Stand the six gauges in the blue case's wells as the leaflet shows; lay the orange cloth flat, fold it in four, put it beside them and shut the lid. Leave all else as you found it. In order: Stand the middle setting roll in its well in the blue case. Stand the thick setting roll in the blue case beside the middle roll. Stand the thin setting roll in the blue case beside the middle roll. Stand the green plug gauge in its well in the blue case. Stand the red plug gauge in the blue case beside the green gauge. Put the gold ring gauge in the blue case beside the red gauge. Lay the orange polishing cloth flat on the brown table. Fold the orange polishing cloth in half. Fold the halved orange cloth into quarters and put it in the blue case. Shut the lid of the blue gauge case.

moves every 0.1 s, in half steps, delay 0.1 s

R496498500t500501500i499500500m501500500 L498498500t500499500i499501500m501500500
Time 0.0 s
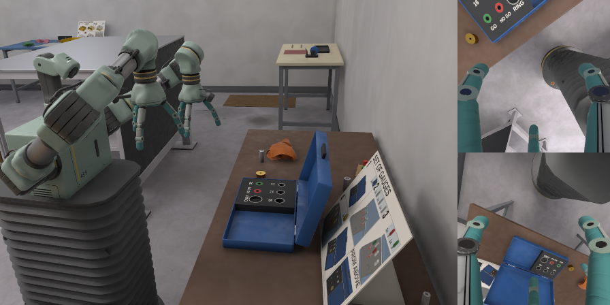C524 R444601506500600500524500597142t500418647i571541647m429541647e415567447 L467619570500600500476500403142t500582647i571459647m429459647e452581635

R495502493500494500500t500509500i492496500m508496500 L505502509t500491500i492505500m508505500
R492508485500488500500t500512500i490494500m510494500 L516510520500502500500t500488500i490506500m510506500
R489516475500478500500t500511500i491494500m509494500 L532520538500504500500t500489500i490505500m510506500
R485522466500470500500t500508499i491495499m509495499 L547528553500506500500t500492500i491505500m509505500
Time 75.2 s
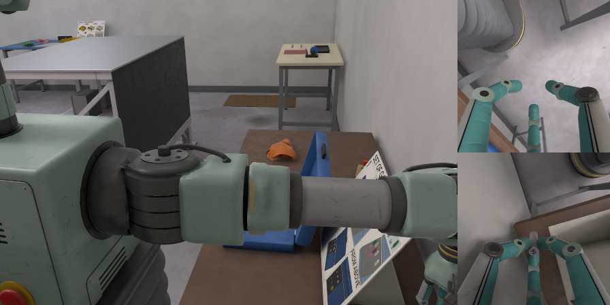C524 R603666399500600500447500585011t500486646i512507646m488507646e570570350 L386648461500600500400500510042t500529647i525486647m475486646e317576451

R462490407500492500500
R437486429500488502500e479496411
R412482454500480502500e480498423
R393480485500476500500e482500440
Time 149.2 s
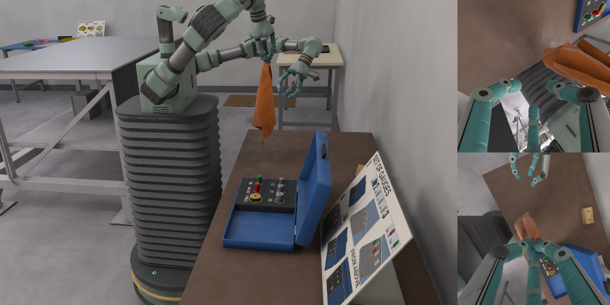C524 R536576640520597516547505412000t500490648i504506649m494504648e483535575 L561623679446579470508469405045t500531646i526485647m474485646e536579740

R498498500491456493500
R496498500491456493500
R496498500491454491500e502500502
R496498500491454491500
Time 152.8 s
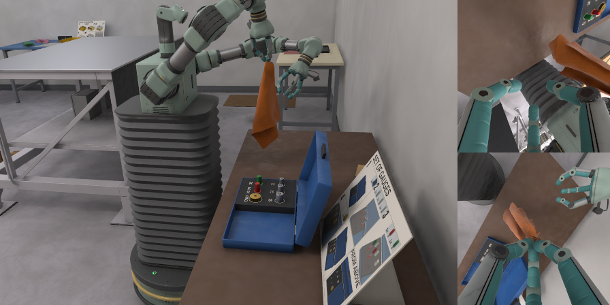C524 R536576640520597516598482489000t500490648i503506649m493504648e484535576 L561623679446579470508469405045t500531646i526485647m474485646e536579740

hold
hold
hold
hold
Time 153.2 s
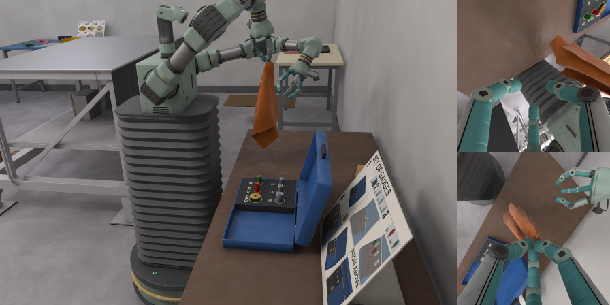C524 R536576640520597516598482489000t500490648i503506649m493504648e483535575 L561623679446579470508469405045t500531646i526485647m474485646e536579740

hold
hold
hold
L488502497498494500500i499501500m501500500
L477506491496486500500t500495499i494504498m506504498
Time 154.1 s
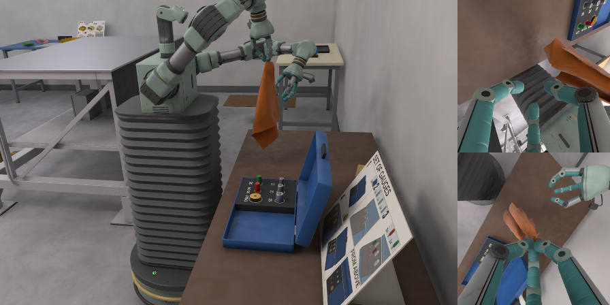C524 R536576640520597516598482489000t500490648i503506649m493504648e483535575 L554626675453577457525465410034t500526646i521488646m478487645e533587752

L437520471490456503500
L437520471487456505500
L437520471487456507500
L439522471485456508500
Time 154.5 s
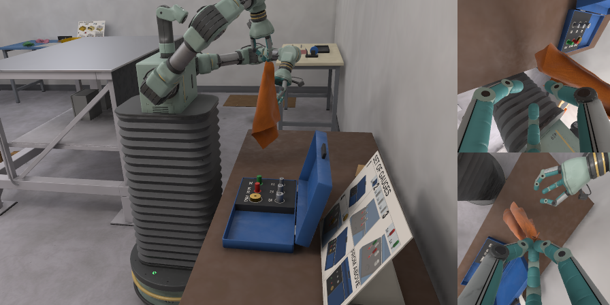C524 R536576641520597516598482489000t500490648i503506649m493504648e484536575 L544630670465573441548460422040t500528647i524486647m476486646e528596764

L439522469483458510500
L439524469480460514500
L439522469478462514500
L439522469478462514500
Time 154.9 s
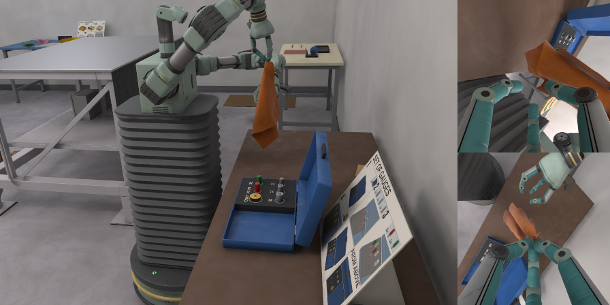C524 R536576641520597516598482489000t500490648i503506649m493504648e484536575 L535634665475565428566457438040t500528647i524486647m476486646e524603771

L442522462480464514500
L445522452483468512500
L456518443487478511500
L469512436e524520462
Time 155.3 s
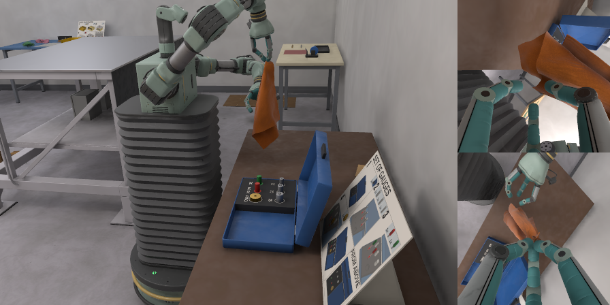C524 R536576641520597516598482489000t500490648i503506649m493504648e484536576 L526638658487555418580457458040t500528647i524486647m476486646e520610775

L482508440498494504500e531510451
L490506447
L493504467500498500500
L496500483
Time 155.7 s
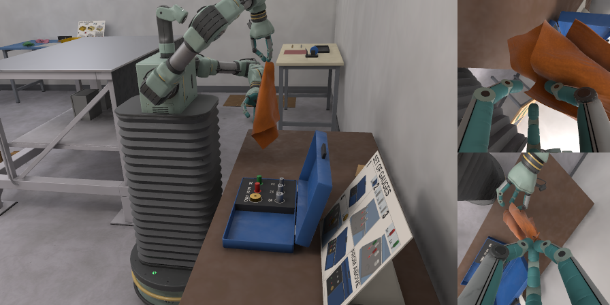C524 R536576640520597516598482489000t500490648i503506649m493504648e484536576 L523640648489553416582458462040t500528647i524486647m476486646e525613768

hold
hold
hold
hold
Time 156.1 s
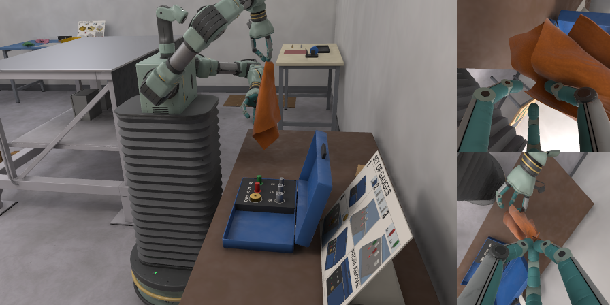C524 R536576641520597516598482489000t500490648i503506649m493504648e484536576 L523640647489553416582458462040t500528647i524486647m476486646e526613766

hold
hold
L498498498
hold
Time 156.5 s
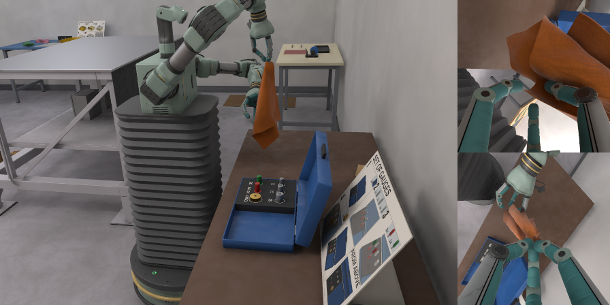C524 R536576640520597516598482489000t500490648i503506649m493504648e484536576 L523640647489553416582458462040t500528647i524486647m476486646e526613766

hold
hold
hold
hold
hold
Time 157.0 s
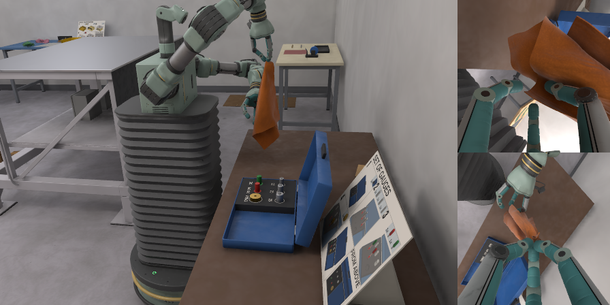C524 R536576640520597516598482489000t500490648i503506649m493504648e484536576 L523640647489553416582458462040t500528647i524486647m476486646e526613766

hold
hold
hold
hold
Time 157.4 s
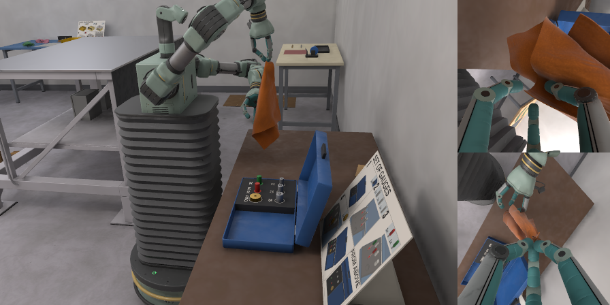C524 R536576640520597516598482489000t500490648i503506649m493504648e484536576 L523640647489553416582458462040t500528647i524486647m476486646e526613766

hold
hold
hold
hold
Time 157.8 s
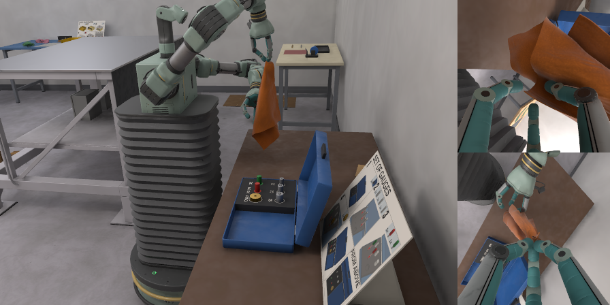C524 R536576640520597516598482489000t500490648i503506649m493504648e484536576 L523640647489553416582458462040t500528647i524486647m476486646e526613766

Lt500497500i497501500m502501500
Lt500494500i495503500m504503500
hold
Lt500494500i495503500m504503500
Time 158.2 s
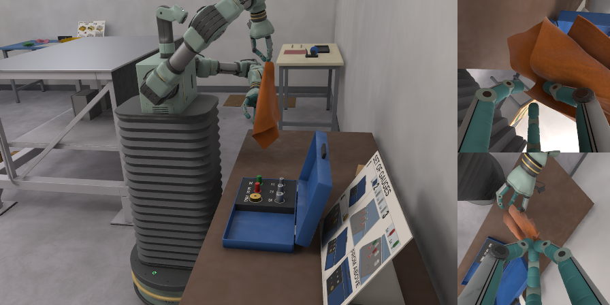C524 R536576640520597516598482489000t500490648i503506649m493504648e484536576 L523640647489553416582458462033t500524647i521488647m478487647e526613766

Lt500494500i495503500m504502500
Lt500494500i495503500m504502500
Lt500494500i495503500m504502500
Lt500494500i495503500m504502500
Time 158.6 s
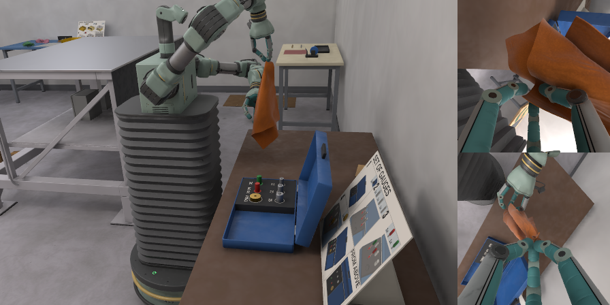C524 R536576640520597516598482489000t500490648i503506649m493504648e484536576 L523640647489553416582458462021t500517647i516491647m483490647e526613766

Lt500494500i495503500m504502500
Lt500494500i495503500m504502500
Lt500494500i495503500m504503500
Lt500494500i495503500m504503500
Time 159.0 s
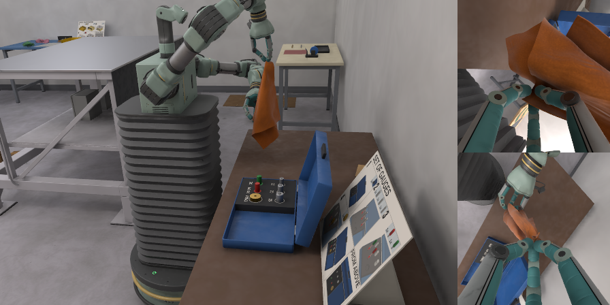C524 R536576640520597516598482489000t500490648i503506649m493504648e484536576 L523640647489553416582458462009t500510647i510494647m487492647e526613766

Lt500494500i494503500m505503500
Lt500494499i494503499m505502500
Lt500493499i493504499m505503500
Li493505498m506504499
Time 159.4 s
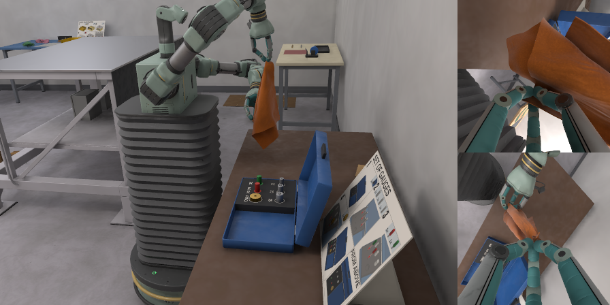C524 R536576640520597516598482489000t500490648i503506649m493504648e484536576 L523640647489553416582458462001t500506648i506496648m490493648e526613766

Lt500494497i494504497m506504497
Lt500486493i485510490m515510491
Lt500480488i477514483m523514484
Lt500478487i475515481m525515483
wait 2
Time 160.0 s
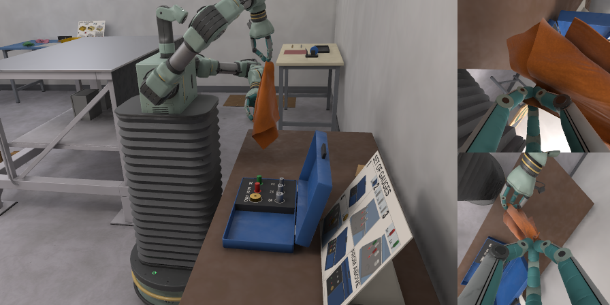C524 R536576640520597516598482489000t500490648i503506649m493504648e484536576 L523640647489553416582458462000t500505649i505496649m491494648e526613766

hold
hold
hold
L496498498
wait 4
L496496498
hold
hold
hold
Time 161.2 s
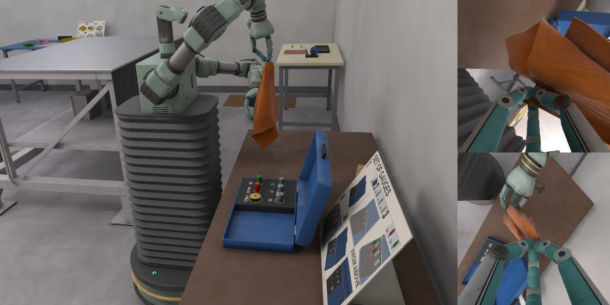C524 R536576640520597516598482489000t500490648i503506649m493504648e484536576 L523640646489553416582458462000t500505649i505496649m491494648e526613766

hold
hold
L498498500
L501494512
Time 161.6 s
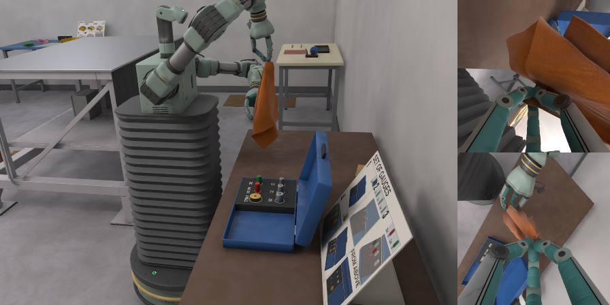C524 R536576640520597516598482489000t500490648i503506649m493504648e484536576 L523640646489553416582458462000t500505649i505496649m491494648e526613766

L507486531
L514476558
L518468576
L518468576
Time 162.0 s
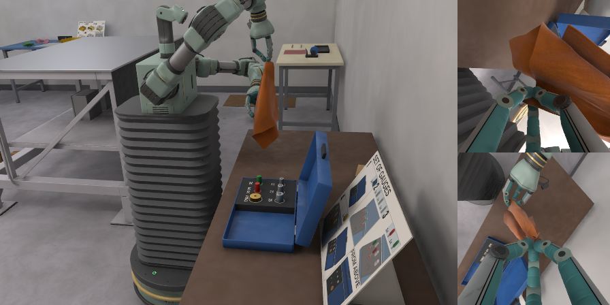C524 R536576640520597516598482489000t500490648i503506649m493504648e484536576 L525637655489553416582458463000t500505649i505496649m491494648e522611773

L513474564
L508482539
hold
hold
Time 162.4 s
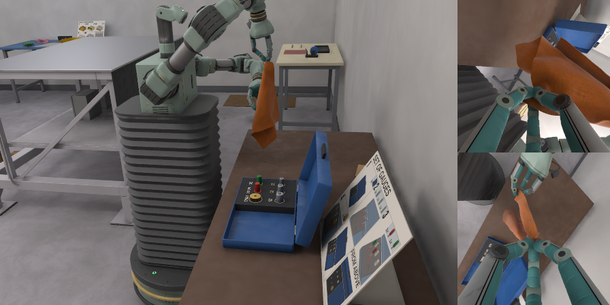C524 R536576641520597516598482489000t500490648i503506649m493504648e484536576 L527634663489553416582457463000t500505649i505496649m491494648e517609780

hold
hold
hold
hold
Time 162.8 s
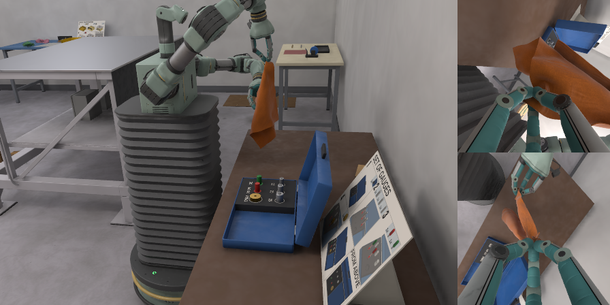C524 R536576640520597516598482489000t500490648i503506649m493504648e484536576 L528634663489553416582458463000t500505649i505496649m491494648e516609781

hold
hold
hold
hold
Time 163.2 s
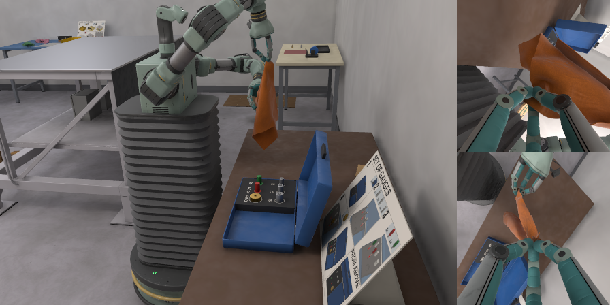C524 R536576641520597516598482489000t500490648i503506649m493504648e484536576 L527634663489553416582458462000t500505649i505496649m491494648e516609781

hold
hold
hold
hold
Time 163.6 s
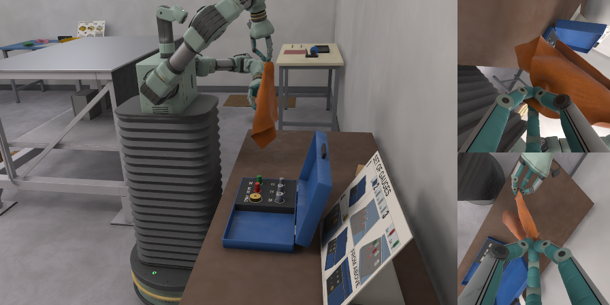C524 R536576641520597516598482489000t500490648i503506649m493504648e484536576 L527634663489553416582458462000t500505649i505496649m491494648e516609781

hold
hold
hold
hold
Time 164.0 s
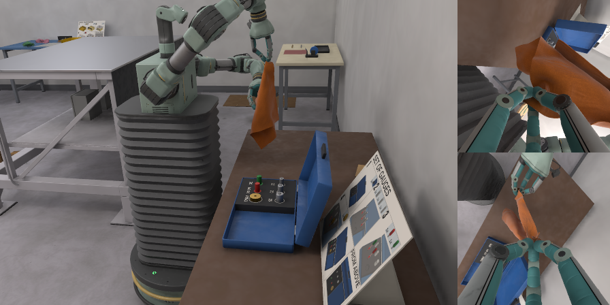C524 R536576641520597516598482489000t500490648i503506649m493504648e484536576 L527634663489553416582458462000t500505649i505496649m491494648e516609781

hold
hold
hold
hold
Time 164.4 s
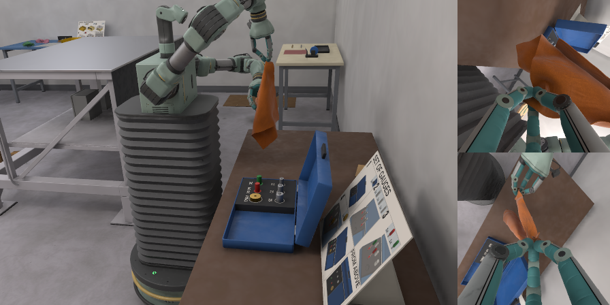C524 R536576641520597516598482489000t500490648i503506649m493504648e484536576 L527634663489553416582458462000t500505649i505496649m491494648e516609781

hold
hold
hold
hold
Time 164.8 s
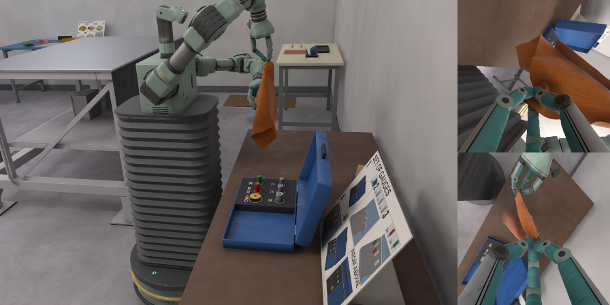C524 R536576641520597516598482489000t500490648i503506649m493504648e484536576 L527634663489553416582458462000t500505649i505496649m491494648e516609781

hold
hold
hold
hold
hold
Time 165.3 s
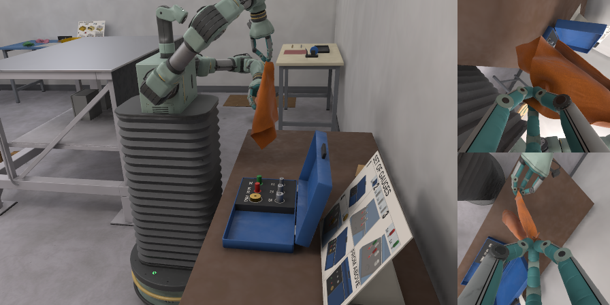C524 R536576641520597516598482489000t500490648i503506649m493504648e484536576 L527634663489553416582458462000t500505649i505496649m491494648e516609781

hold
hold
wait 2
R496498498
R494502495502506502500 L498492502502500500500
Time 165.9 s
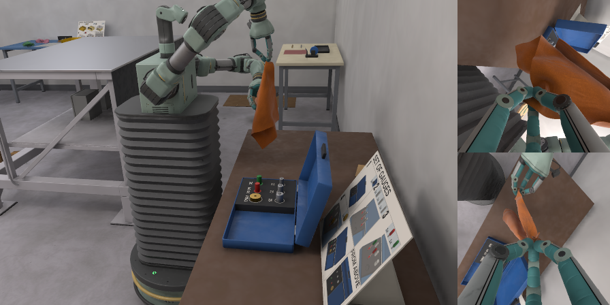C524 R536576641520597516598482489000t500490648i503506649m493504648e484536576 L527634663489553416582458462000t500505649i505496649m491494648e516609781

R491510493506514505500 L500486504504502500500
R489520487507524509500 L501476506506502501500
R486526482509532511500 L503470508508502501500
R484530480511538513500 L505464511510502501500
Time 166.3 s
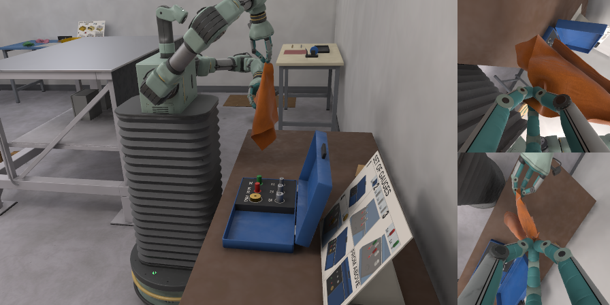C524 R535577640519597517597484482000t500490648i503506649m493504648e484537574 L528632664488554417582459461000t500505649i505496649m491494648e517608780

R482532480512542515500 L505464513510504501500
R482534480512542515500 L505462513512504501500
R484536480510542517500 L505462511510504503500
R484536480510542517500 L505462511512502503500
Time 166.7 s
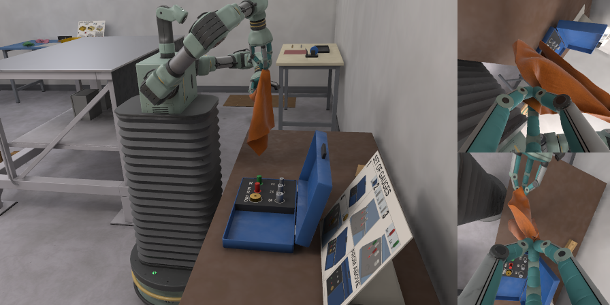C524 R532584636514597520589496455000t500490648i503506649m493504648e484542568 L529626667486560421582462457000t500505649i505496649m491494648e518601780

R484536480510542517500 L505462513510502503500
R482534480510542517500e497522472 L505460513510504501500
R482534480510542517500 L505462513510504501500
R482534480508542517500 L503462512512504503500
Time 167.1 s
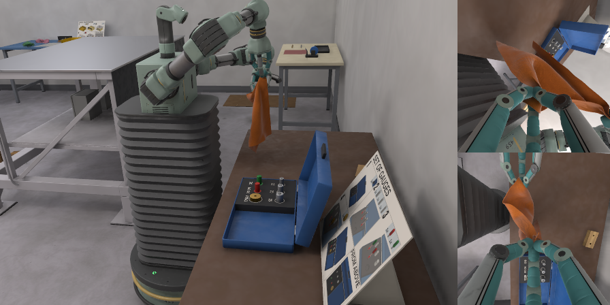C524 R530591633509597523575508434000t500490648i504506649m494504648e483546562 L530620669483564425582466453000t500505649i505496649m491494648e519596779

R482534482508542517500 L505462513512502503500
R482534482508542519500 L505462513512502503500
R484534482508542519500 L505464513510504501500
R482532482506540519500 L501466512510504501500
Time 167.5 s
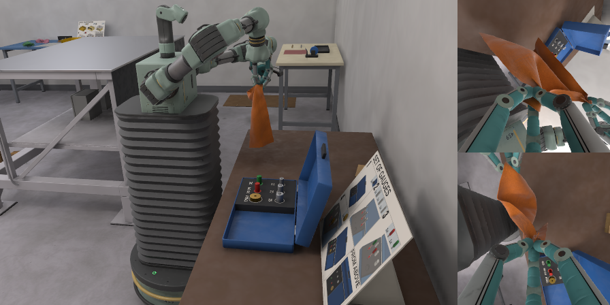C524 R527596630506596526557518420000t500490648i504506649m494504648e483549559 L531614672481568429582471450000t500505649i505496649m491494648e520592777

R480530484506540519500 L499468512510504503500
R475526485506540521500 L493472513512504503500
R473522487506542521500 L489476513512504503500
R469520489506542521500 L480482514512504501500e498472498
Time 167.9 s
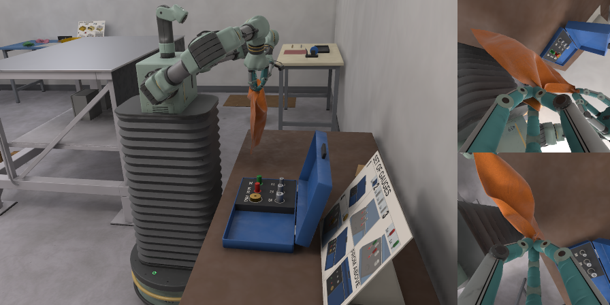C524 R524602628501596529533527410000t500490648i504506649m494504648e482553555 L532609674479572434581475447000t500505649i505496649m491494648e521587776

R467518490504542521500 L478486514510502503500
R462514494504540521500 L472490513512502503500
R460510496504540521500 L468494513512504503500
R458506498504540521500 L462498514512504503500
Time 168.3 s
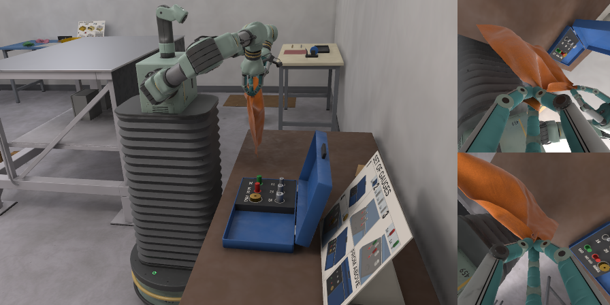C524 R518606626496595532503532405000t500490648i504506649m494504648e479557550 L528607677476576440580481443000t500505649i505496649m491494648e520582775

R458506500502542522500e483502486 L460502514512504503500
R456504501501540524500 L458502514512504503500
R456504501501540524500 L458502514512504503500
R456504499502540522500 L458502516512504503500
